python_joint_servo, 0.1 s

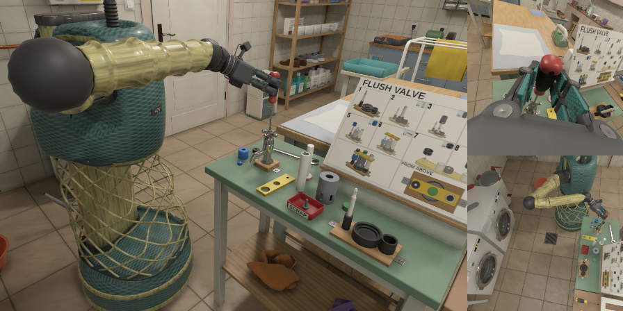R joints 116 44 82 138 48 51 77, 606 60 307, 67 60 -43, 67 -74 0, 32. Torso joints 515. Camera 880 -894 587, -33 81 -48, 92 40 3
arm.servo_j([2.018, 0.767, 1.432, 2.412, 0.829, 0.893, 1.348])
arm.gripper.move(0.032)
torso.move(0.515)

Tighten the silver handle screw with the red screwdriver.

arm.servo_j([2.030, 0.685, 1.440, 2.427, 0.795, 1.112, 1.518])
arm.gripper.move(0.000)
